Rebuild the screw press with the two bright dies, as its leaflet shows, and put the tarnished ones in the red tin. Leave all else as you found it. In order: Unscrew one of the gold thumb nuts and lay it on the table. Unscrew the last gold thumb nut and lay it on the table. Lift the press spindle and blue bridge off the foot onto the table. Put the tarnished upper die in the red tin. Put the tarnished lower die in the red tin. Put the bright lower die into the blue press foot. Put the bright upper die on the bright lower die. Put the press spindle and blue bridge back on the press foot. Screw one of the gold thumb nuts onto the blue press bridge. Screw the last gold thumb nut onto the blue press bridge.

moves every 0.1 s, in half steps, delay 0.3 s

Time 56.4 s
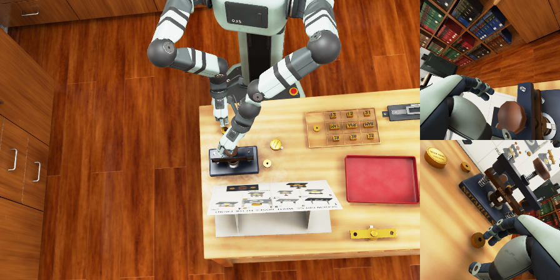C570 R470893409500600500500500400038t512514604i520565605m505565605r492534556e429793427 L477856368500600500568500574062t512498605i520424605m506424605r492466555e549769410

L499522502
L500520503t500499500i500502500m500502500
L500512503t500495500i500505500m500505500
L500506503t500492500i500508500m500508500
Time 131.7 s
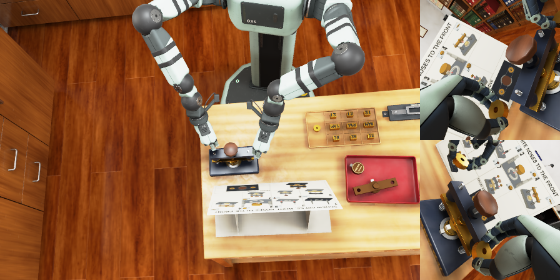C570 R460867375500600501539501408022t512521604i520556605m505556605r492536547e423772443 L501866368500600500538500593022t513478604i520443606m505444605r491464547e564776404

R504498501500498500500 L500498503
hold
L500498503500502500500
R500498503
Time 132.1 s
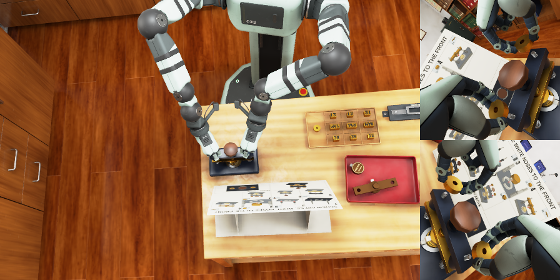C570 R463864366500600500545500411022t512521604i520556605m505556605r492536547e427773440 L493865368500600500538500592022t513478604i520443606m505444605r491464547e557776405

hold
L503498502
hold
hold
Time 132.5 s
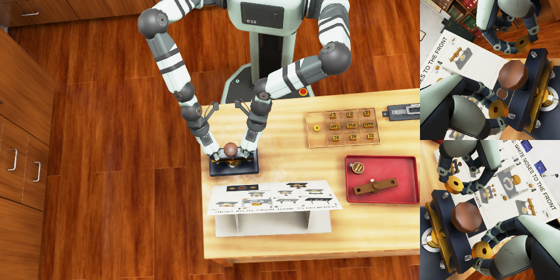C570 R463864367500600500546500411022t512521604i520556605m505556605r492536547e426773440 L493865369500600500539500592022t513478604i520443606m505444605r491464547e557776405

hold
R498508503 L503506502
R495518504 L504516501500498500500
R498520503 L504518501
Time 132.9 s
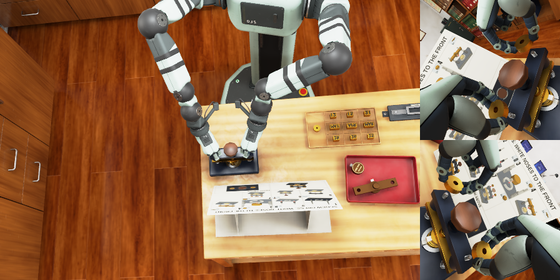C570 R463864367500600500546500411022t512521604i520556605m505556605r492536547e426773440 L493865369500600500539500592022t513478604i520443606m505444605r491464547e557776405

R502514501 L502514501
R502510501 L500510503
R500506503 L502508504
R502504501 L502504501
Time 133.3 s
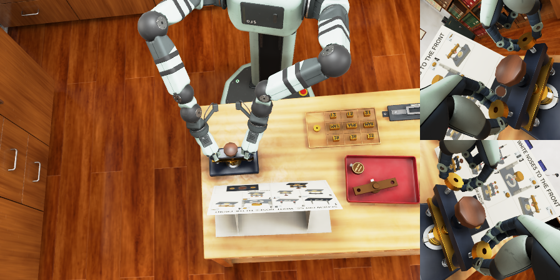C570 R462867367500600500546500411022t512521604i520556605m505556605r492536547e426775439 L494868368500600500538500592022t513478604i520443606m505444605r491464547e557778404

R502504501 L502502501
R502502504 L500502503
R502502507 L501504506
R502504504t501514496i500495499 L502506504
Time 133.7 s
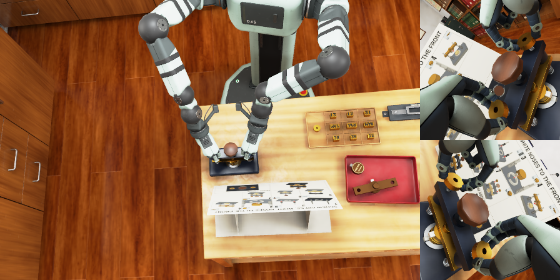C570 R462869366500600500546500411022t512521604i520556605m505556605r492536547e426776439 L493870368500600500538500592022t513478604i520443606m505444605r491464547e556779403

R502506501 L502506501
R502504501
hold
hold
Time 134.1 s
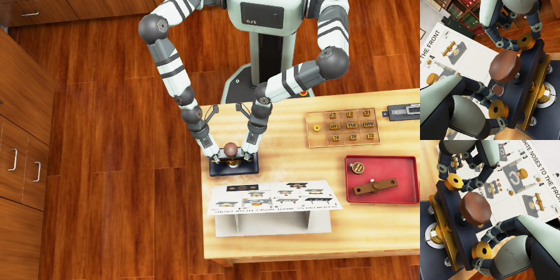C570 R462870367500600500546500411022t512521604i520556605m505556605r492536547e426776438 L493871368500600500538500592022t513478604i520443606m505444605r491464547e556780403

Rt501507499i500497500m500496499 Lt500493499i499504499m500503499
R500496503t500499500i500499500m500499500 L502494504t500501500i500501500m500501500
Ri500501500m500501500e494508498 L502496504i500499500m500499500
R502500504 L500500503
R502498504t500500499i500501500m500501500 L500498503t500501500i500499500m500499500
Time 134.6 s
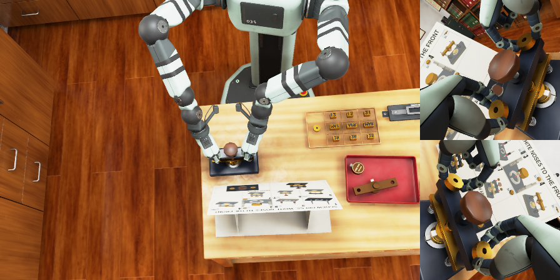C570 R462871367500600500546500411023t512521604i521556605m505557605r492536547e426777438 L493872368500600500538500592023t513479604i520443606m505444605r491464547e556780403

R502496501501500498500t500499500i500502500m500501500 L502496501502500501500i500499500m500499500
R507500488509500494500t500495500i500505500m500505500 L497500488510500507500t500505500i500494500m500495500
R512504477517500490500t500492500i500508500m500509499r500499504 L492504474516500512500t500508500i500492500m500491500r500501504
R523504479t500492500i499508500r500499505 L501502468510502510500t501508500i500492500m500491500
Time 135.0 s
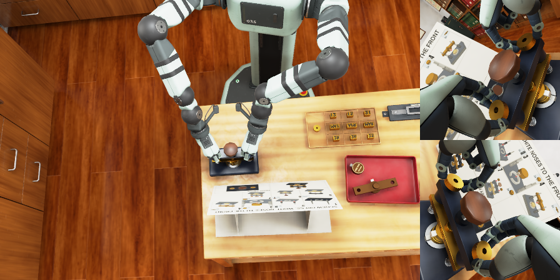C570 R462871367500600500546500411026t512520604i521558605m505558606r492536547e425777438 L493872368500600500538500592026t513481604i520441606m505442605r491464547e556780403

R529502487502500497500t501497500m500505500r500500505 L511502468r500501504
R529498484r500499505 L510500470m500498500r500501504
R524498481t502506500 L501498471500498500500t500493500r500501504
R512498474t501510500r500499503 L488498476t500490500
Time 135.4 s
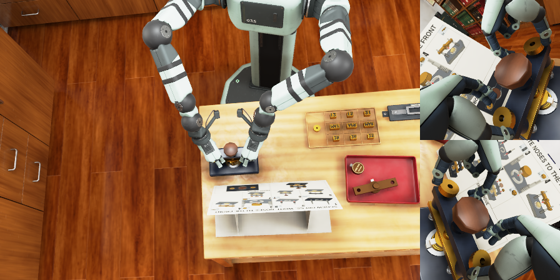C570 R465872364505600509546506411048t511505604i520566605m506566605r492535550e428781435 L493872364494599508539495592049t513495605i520433606m505433605r491465550e559782402

R498498469t499512500 L475498484t502488500r500500502
R482498474t497512500 L468498496t504488500
R471500486t495508500 L467498511t506490500e478512499
R470498503t498501500 L473498527t507494500
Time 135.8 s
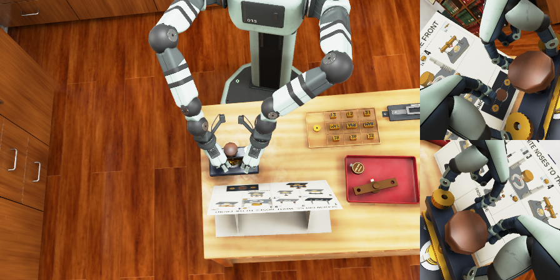C570 R470871359505599509546505411049t517506604i520567605m506568605r492534555e432783432 L493872358494599508539494592051t509495604i520432606m505432605r491466555e558784401

R474496515t499497500 L487498535t507499500
R484496525t500495500 L502496534t504503500
R493500532t500492500 L517498527t502505501
R506500532t502490501 L525500516t499507501
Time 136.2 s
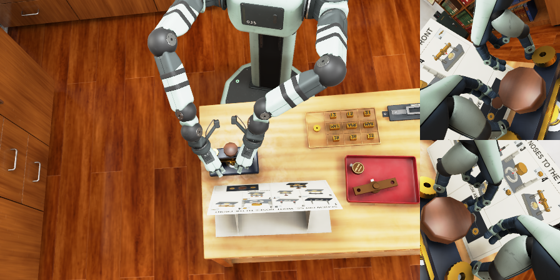C570 R464872356506600508546505411038t513517604i520567605m506568605r492534555e431784432 L487872360494599508539495592037t513481604i520432606m505432605r491466555e555785401

R517500530t504490501 L532502507t496509501
R531500523t507491501 L534500495t493510501
R538498508t508496501 L533500482t490509500
R536498492t508500500 L524500471t489505500
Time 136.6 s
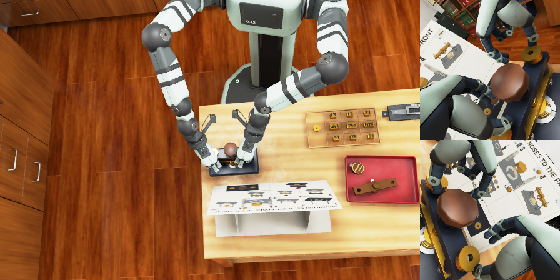C570 R462872361505600508546505411043t507512604i520567605m506568605r492534555e428782435 L489872364494599508539495592038t521483604i520432606m505432605r491466555e557783402

R528500479502500501500t506504500 L512500464t488498500
R513502472t502506500 L491500468t489491500
R496502472t499506500 L475502479t494489500
R480498480t497505500 L470500497t499490500
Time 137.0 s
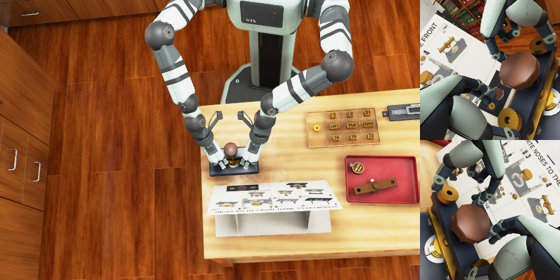C570 R468871362505600508546505412051t516504604i520567605m506568605r492534555e430781434 L493872362494599509538494592055t515500604i520432606m505432605r491466555e560784401

R473498493t496504500 L471496513t502493500
R471498506t495501500 L478496526t504496500
R474498515t494498500 L486496532t507500500
R479500525t494495500 L499498534t508505501
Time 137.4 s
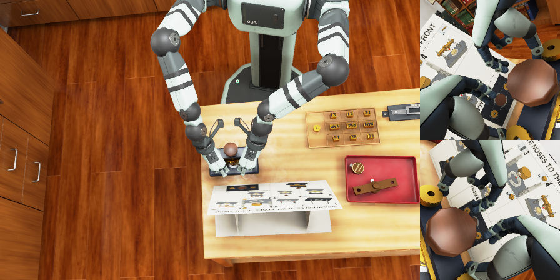C570 R467872356505599509546506412042t517512604i520567605m506568605r492534555e433784431 L489873357494599508538494592043t504488604i520432606m505432605r491466555e556785401

R488500533t495492500 L512500534t508510502
R502500538t498490501 L524502525t506515502
R517498535t501489501 L534502515t502519502
R531498523t504491501 L538502498t497520501
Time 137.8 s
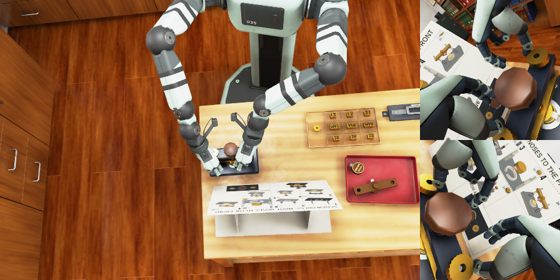C570 R462872358505599509546505411036t510519604i520567605m506568605r492534555e430783433 L487872362493599508539495592030t512475602i520432606m505432605r491466555e554784402

R538498506t507495500 L536502482t493517500
R536500489t506499500 L523502469
R525500479t506504500 L507502468t490501500
R510500473t504508501 L489502472t490495500
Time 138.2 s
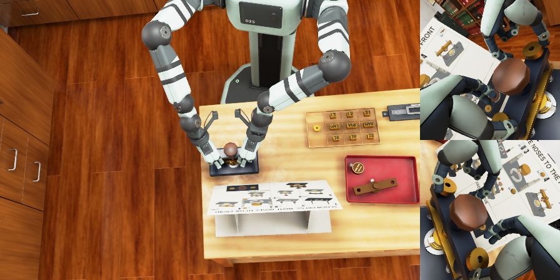C570 R465872364505599509546505411050t508505604i520567605m506568605r492534555e429781435 L491872364494599508539495592049t522494604i520432606m505432605r491466555e558783402

R496500472t501510500 L478502479t493491500
R483500475t498511500 L470500493t499489500
R472500484t496509500 L468498509t504489501
R467500501t494505500 L473498523t508490501e488508499
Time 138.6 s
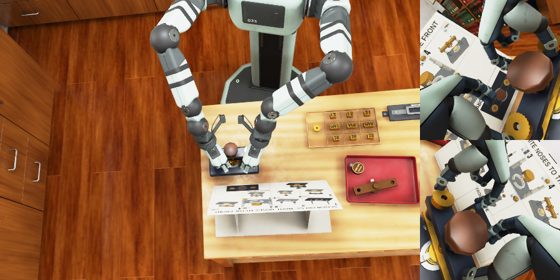C570 R470872359505599509546506412051t517504604i520567605m506568605r492534555e433782432 L492873358494599509539494592056t507501604i520432606m505432605r491466555e558784401

R471498516t496502500 L481498533t512492502
R475498527t495498500 L493500540t516497502
R483498533t496495500e477502511 L504500538t516505502
R493498527t497491501e485504507 L509502529t513513502
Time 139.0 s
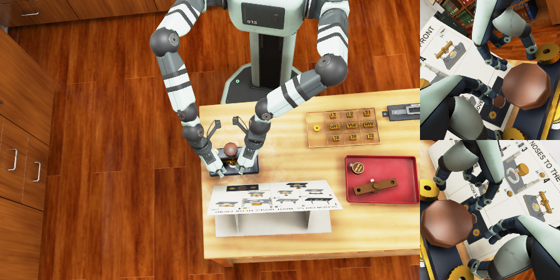C570 R465872356505599509546506412038t516517604i520567605m506568605r492534555e433784431 L488873359494600508539495592040t500484602i520432606m505432605r491466555e555785401

Rt500489501 Lt507517502
Rt502489501 Lt501516501
Rt504491500 Lt495505500
Rt505493500 Lt493500500
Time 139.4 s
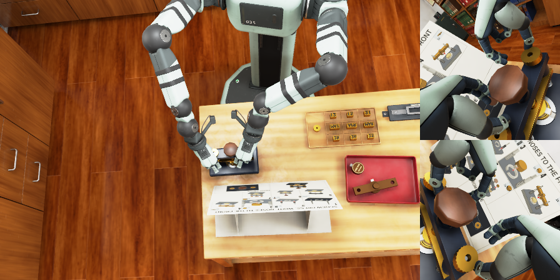C570 R461872360505599509546505411038t509517604i520567605m506568605r492534555e428783434 L487873364494599508539495592038t519482604i520432606m505432605r491466555e556784401

Rt506495500 Lt494497500
R504500505t507497500 Lt494497500
Rt507499501 L506498499t494496500
Rt506500501 Lt494496500
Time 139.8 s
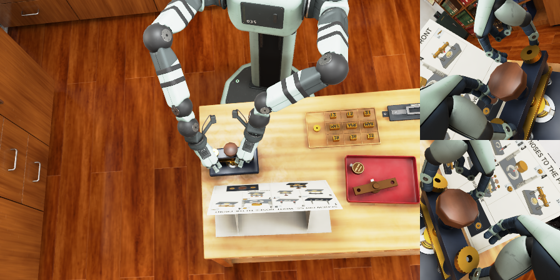C570 R462872360505599509546506412047t509508604i520567605m506568605r492534555e428783434 L488873364494599508539495592047t517492605i520432606m505432605r491466555e556784402

Rt506502501 L507500498
Rt506503500 Lt493495499
Rt506504500
R511500508t505504500 L514500498t493494499
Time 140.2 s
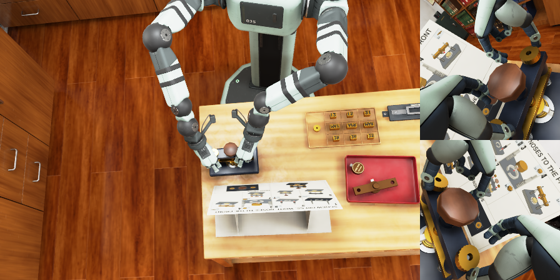C570 R461872360505599509546505412049t512506605i520567605m506568605r492534555e428783434 L488873365494599508539495592046t515491605i520432606m505432605r491466555e556784401

R520500517t505505500 L526500499t493494499
R529500519t505505500 L533498492t492495499
R536498512t505506500 L537498480t491495499
R537498497 L530498470t490492499
R531500481t504508500 L513498462t492489499
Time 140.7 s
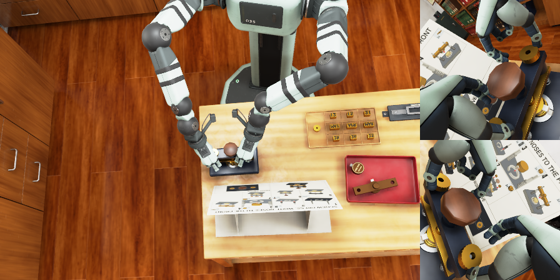C570 R462872362505599509546506412047t512507605i520567605m506568605r492534555e428782435 L488873365494599509539494592045t516490605i520432606m505432605r491466555e557784401

R520500473t502509499 L493500470t497489499
R502500474t499507499 L480502483t504499500
R489498482t497502500 L475498497t506503501
R481496489t496497500 L471496509t506505501
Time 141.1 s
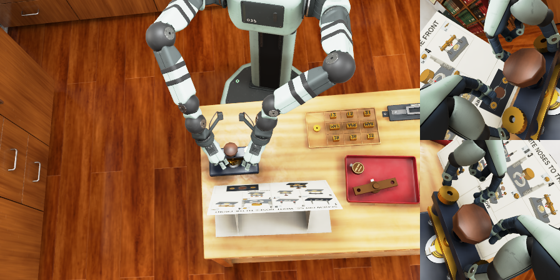C570 R469872362505599509546506412046t518509605i520567605m506568605r492534555e431782433 L494873360494599508538495592043t506487604i520432606m505432605r491466555e560785401

R477496498t496495501 L479496519
R475498507t496495500 L487498528t503504501
R477500518t496493500 L496500532t504506501
R483502530t496491500 L508502533t503510501
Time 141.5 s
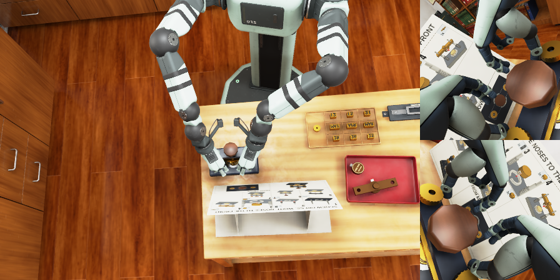C570 R467872356505599509546506412039t516516604i520567605m506568605r492534555e433784431 L489873357494599508539495592041t510486604i520432606m505432605r491466555e555786401

R493502537t497489501 L520502530t502513501
R510500537t500488501 L532502521t498515501
R525498526t503490501 L538502506t494515500
R536498512t505495500 L537500487t492511499
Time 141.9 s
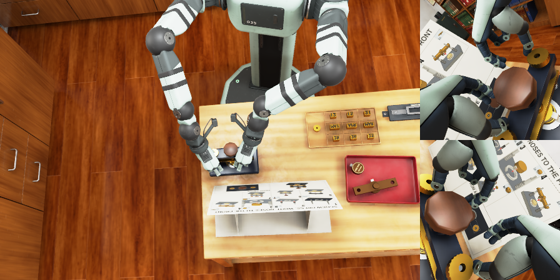C570 R462872358505600509546505411037t510517604i520567605m506568605r492534555e429783433 L487873362493599508539495592035t516480604i520432606m505432605r491466555e555784402

R535500496t504499500 L526500472t492505499
R525502483500500500500t504503500 L509502467t493499499
R512500477t502507500 L492502474t496495500
R499498474t500508500 L480500483t498494500
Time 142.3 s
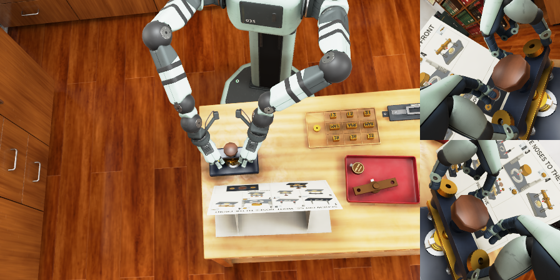C570 R465872363505599509546505412051t510504605i520567605m506568605r492534555e429781434 L492873364494599508539495592053t517497605i520432606m505432605r491466555e559784401

R489498474t498510500 L474496495t501493500
R477498478t495509500 L471496506t503493500
R466500489t493506500 L473498517t507493501
R462500504t494502500 L479498529t510495501
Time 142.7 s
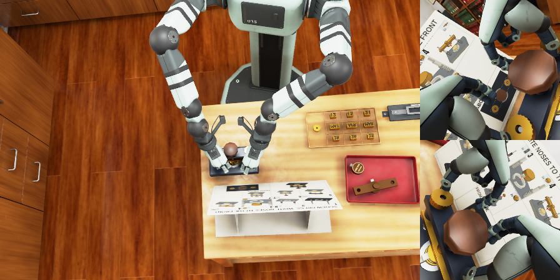C570 R470872359505599509546506412051t518504604i520567605m506568605r492534555e433783432 L492873358494599508539494592051t508496604i520432606m505432605r491466555e558785401

R467498521t497499500 L490500537t512499502
R479496535t500498500 L503500540t511505502e510504497
R498496540t501497500 L521502533t508509502e520504497
R517496535 L534502518t503511501
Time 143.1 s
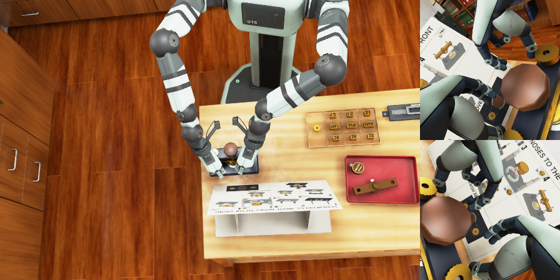C570 R464873355505599509546506412041t513514604i520567605m506568605r492534555e432785432 L488873359494599508539495592038t506483603i520432606m505432605r491466555e554785402

R531498523 L537502500t499511500
R538498506 L533502485t495509500
R538500493t504502500 L525502473t494506500
R530498480t505505500 L514500468t489500500
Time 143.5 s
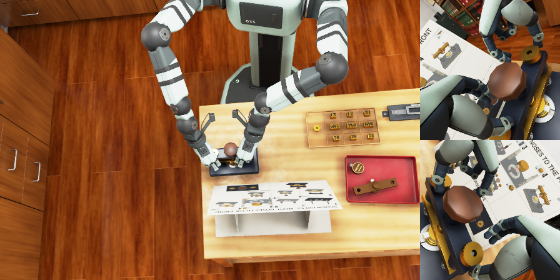C570 R461872363505600508546505411044t511511604i520567605m506568605r492534555e428782435 L489873365494599508539495592039t521484605i520432606m505432605r491466555e557784401

R520498473t504508500 L501500468t488493500
R508500466t501510500 L488500469t490487500
R492502464t499510500 L476498475t492482500
R478502469t497505500 L463500493t500483500
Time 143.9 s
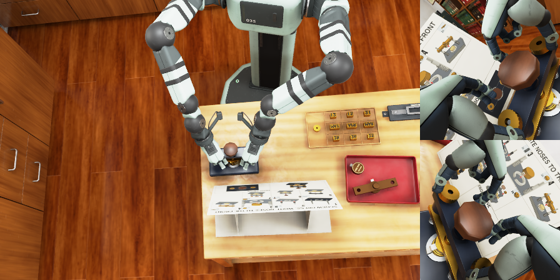C570 R468872363505599509547505412051t514504604i520567605m506568605r492534555e431782433 L493873362494599509539494592058t522503604i520432606m505432605r491466555e559785401

R467498488t498500500 L463498517t503486500
R461494509t498497500 L475496537t504496500
R468494526 L495494544t504502501
R484496538 L513496539t503505501
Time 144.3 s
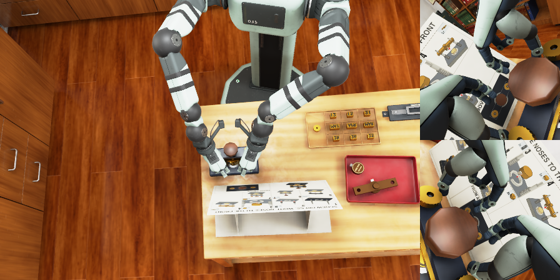C570 R468873355505599509546506412041t515514604i520567605m506568605r492534555e434785431 L489874356494599509539494592045t507490604i520432606m505432605r491466555e555786401

R502500538e478492513 L529500524
R519502531 L538502508t500504500
R530500520 L539500491t499503500
R538498508 L534500478
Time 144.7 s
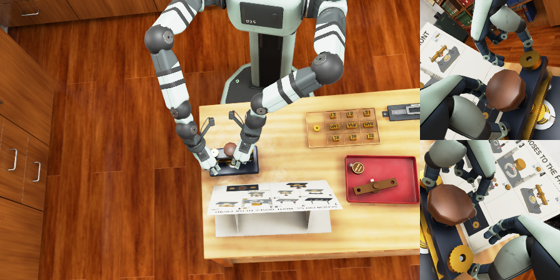C570 R460872359505600508546505412043t512512604i520567605m506568605r492534555e429783434 L486873364494600508539495592041t512486605i520432606m505432605r491466555e554784402

R539498494t504502501 L523500469t494499500
R531498481t505505501 L511500466t493494499e504516495
R521498478t505508500 L503500470t493490499
R511500486t502510500 L500498480t495486500
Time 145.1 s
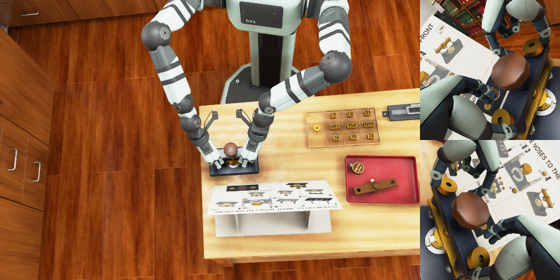C570 R464873364505599509546505412048t509507604i520567605m506568605r492534555e428781435 L492873364494599509539494592050t517495605i520432606m505432605r491466555e559783401

Rt499510500 Lt499487500
R497498500 Lt502494500
Rt497504499 Lt503500500
Rt496501499 Lt503503500
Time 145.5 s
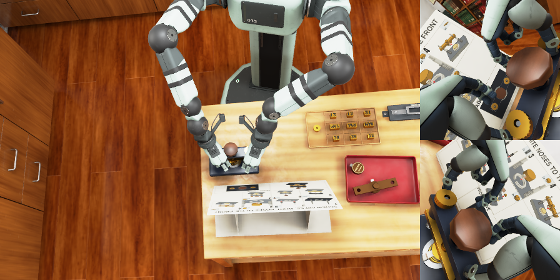C570 R470873361505599509547505412045t516510605i520567605m506568605r492534555e432783432 L494873359494599508538495592047t509491604i520432606m505432605r491466555e560785401

Rt495499499
Rt495497500 L499498504t503504501
Rt495496500 Lt503504501
Rt495496500 Lt503504501
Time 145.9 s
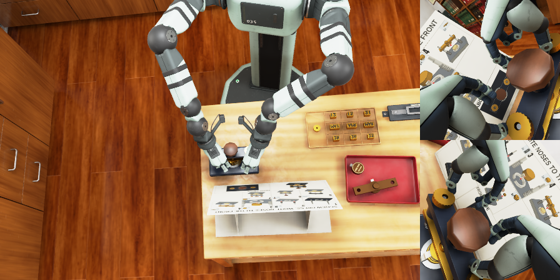C570 R469873361505599509546505412038t516517604i520567605m506568605r492534555e432783433 L493873359494599508539495592041t511486604i520432606m505432605r491466555e560785401

Rt494496500 Lt503505500
Rt494495500
R496500502t494495500 L496498505t504505500
R494500491t494495500 L488498499
R493500480t494495500 L478500493t504505500
R481500476t493496500 L465500497
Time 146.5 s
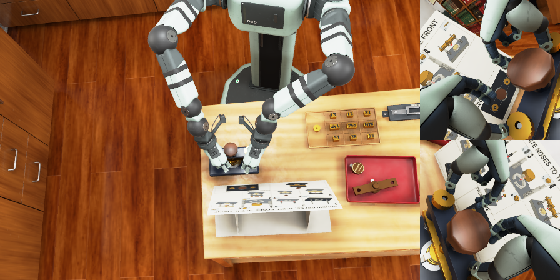C570 R470872360505599509546505412041t514514604i520567605m506568605r492534555e432783432 L493873359494599508539495592043t511487604i520432606m505432605r491466555e560785401

R469500477 L458500506
R459500492 L459498525t511497501
R459500512t500499500 L464496543t516495502
R469498532t504502500 L479496552t523495503
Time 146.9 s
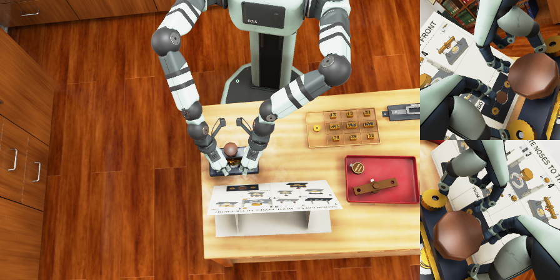C570 R469872356505599509546505412044t513511605i520567605m506568605r492534555e433785431 L491873357494600508539495592050t506494604i520432606m505432605r491466555e556786401

R482496544 L497498555t528498503
R502494544498496499500t503502500 L510500544502490504500t530503503
R519496539500490500500t503501500 L517500530503482502500t532511503
R531498525500488500500 L517500515502478501500t531517502
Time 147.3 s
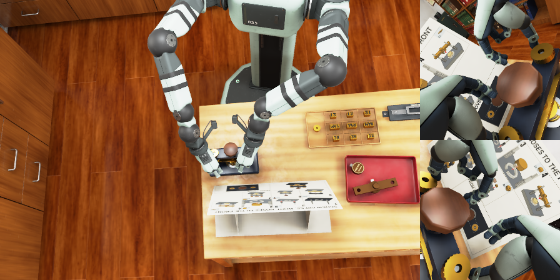C570 R462873357505599509546506412046t509509605i520567605m506568605r492534555e429784433 L489873360495600507539495592039t494484601i520432606m505432605r491466555e554785402

R539496511500488500500t507501500 L513502502502476501500t528523502
R537496497500488500500t509505500 L505502496503478502500t525525500
R531496485498490499500t509509501 L499502492503478502500t521527499
R518496476498490499500t505512500 L488500489502478501500t518527498
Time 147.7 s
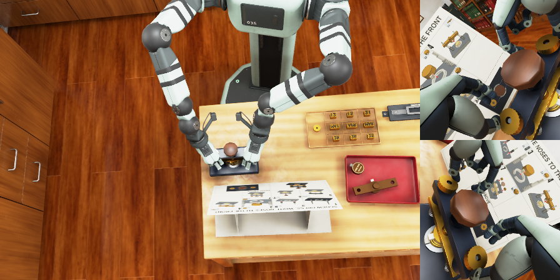C570 R464873363504600509551506414048t507507604i520567605m506568605r492534555e428781435 L494873362494600506529496596027t509472602i520432606m505432605r491466555e558783402

R506498472500488497500t500511500 L478500489502478501500t514524498
R492500477501488498500t497505500 L466498495502476501500t512520497
R480498480500490500500t496499500 L458498504502476501500t513515497
R469498492498490499500t496497500 L453496520500478503500t516510497
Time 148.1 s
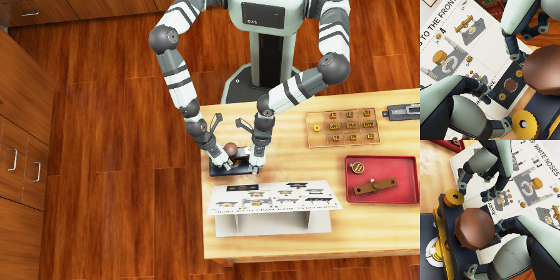C570 R470872361503600509558506419045t518510605i520567605m506568605r492534555e432783432 L497873358492600506512495599042t520486604i520432606m505432605r491466555e555785402

R461498506498490499500 L452496534500476503500t521507498e448516509
R465498524498490499500t499498500 L461498546500474503500t523507499e460516508
R473498540498490499500t500501500i500499500m500499500 L471500556500476503500t521512500i500502500m500502500
R483496550490492503500t500503500 L483500567499484494500t515509502i500503500
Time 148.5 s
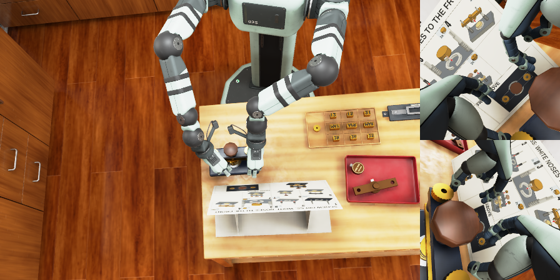C570 R468873355503599510565506424042t514513604i520567605m506568605r492534555e434787430 L495873355492600505496495600051t505495604i520432606m505432605r491466555e547786402

R489496559481498506500t502508499i500495499m500495499r500500499e467470528 L492500571496492485500t512510502m500502500
R496494549485500504500t503498501i500499500m500498500r500500501 L492500561497496488500t507515503e461494516
Rt505496501r500500501 Lt505527505
Rr500500501 Lt506535507
